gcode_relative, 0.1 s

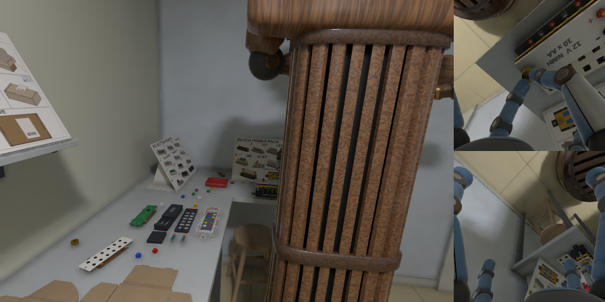R 428 -350 287, 0 0 -100, 0 100 0, 195, tips 0 -110 179, 109 0 179, 0 109 179, -109 0 179. L 465 51 116, 0 0 -100, -8 100 0, 5, tips 0 13 179, 146 0 158, 0 -12 178, -144 0 159. Base. Camera -856 294 553, 97 7 -23, 9 -100 4

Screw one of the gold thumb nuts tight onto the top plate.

T2 G91 G1 X0.0 Y-0.1 Z0.8 A0.0 B0.0 C2.6 S5.6
